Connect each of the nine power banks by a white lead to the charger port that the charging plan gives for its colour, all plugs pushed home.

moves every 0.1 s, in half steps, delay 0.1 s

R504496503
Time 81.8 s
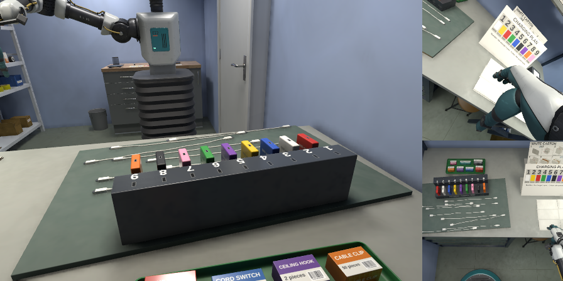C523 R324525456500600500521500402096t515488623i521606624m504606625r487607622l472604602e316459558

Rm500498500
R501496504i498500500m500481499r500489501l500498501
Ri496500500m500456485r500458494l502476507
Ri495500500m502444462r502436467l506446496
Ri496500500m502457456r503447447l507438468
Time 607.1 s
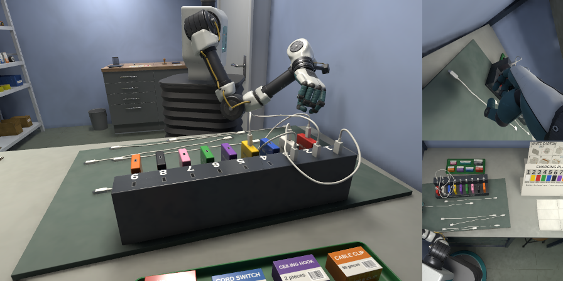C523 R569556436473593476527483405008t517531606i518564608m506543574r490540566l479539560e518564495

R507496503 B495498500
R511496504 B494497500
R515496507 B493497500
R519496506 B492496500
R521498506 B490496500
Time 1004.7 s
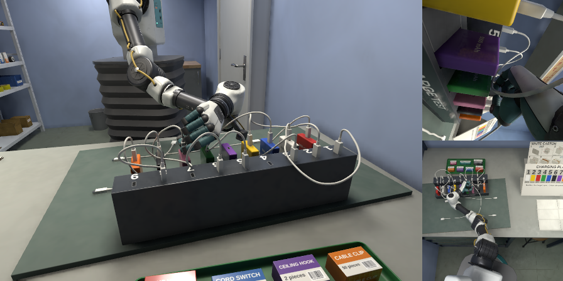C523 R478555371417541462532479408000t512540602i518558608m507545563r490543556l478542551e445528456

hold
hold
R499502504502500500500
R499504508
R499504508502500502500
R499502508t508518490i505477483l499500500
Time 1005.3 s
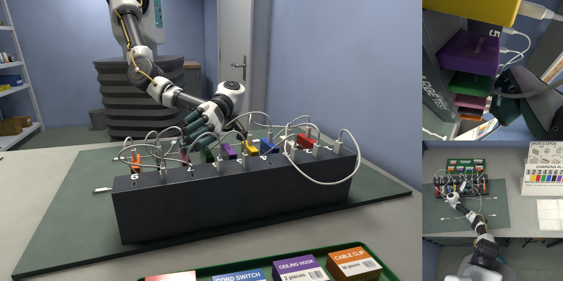C523 R478555371417541462531478408000t512540602i519558608m507545563r490543556l478542551e445528456

Rt507512494i504483488m500500502r500499502l500499501
Rt506500501i501496496m500499507r500499504l501499503
Rt504491503i499506499m500498508r500497507l501498507
Rt505490504i499507499m499500506r500498508l501499505
Rt503490503i499507500m499500506l500499503
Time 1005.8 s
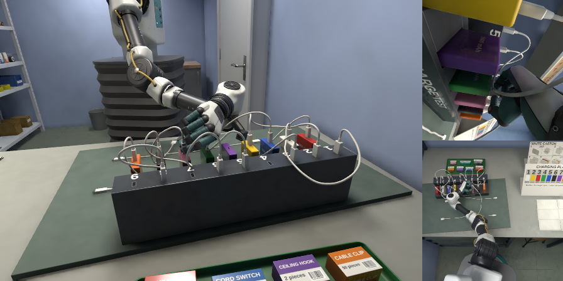C523 R478555372417541463532479407002t516535605i518561607m507543570r490541561l479540555e445528456

Rt501495501l500500502
Ri500501500m500500502
Ri500499500m500500501r500500501l500500502
R497496504500500500500i500498500
Rt501500501m500500501
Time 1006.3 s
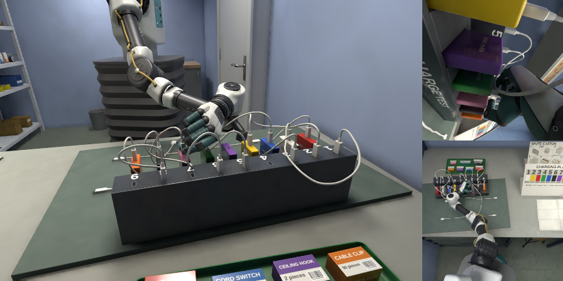C523 R478555372417540463532480407011t517529606i517566608m506543574r490540566l478540558e445528456

Rl501500501
Rm500501501
hold
R504490503t501499500i500501500
R509480506
R518464512
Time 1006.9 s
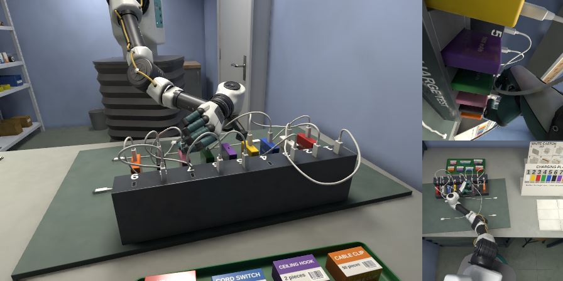C523 R479554372417541463532480407011t518528607i517566608m506544575r490540566l479540559e445528456

R524454515498500500500m500500499
R524448525501498494500t499500500
R517448540508492489500
R504454556517484485500
R494468564524476482500
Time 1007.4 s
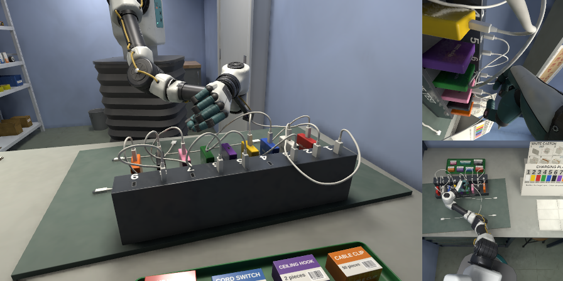C523 R484543379422548460536482408012t517528607i518566608m506544574r490540566l479540559e442529456

R489482567528468483500
R488496565529464487500
R491508561529460489500
R493516560528460491500
R495524558530462493500
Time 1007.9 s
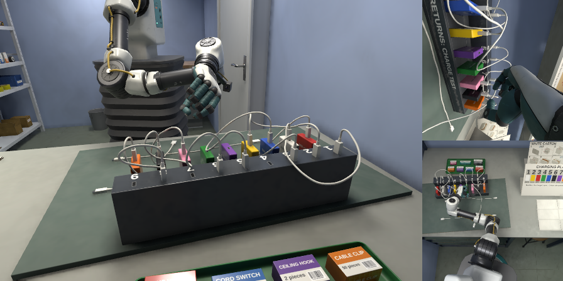C523 R482544395442566452562498422012t517528607i518566608m506544574r490540566l479540559e419528450

R498536557532462494500
R498542557532466494500
R496542556531474496500
R494534552527480499500
R496524544520486500500
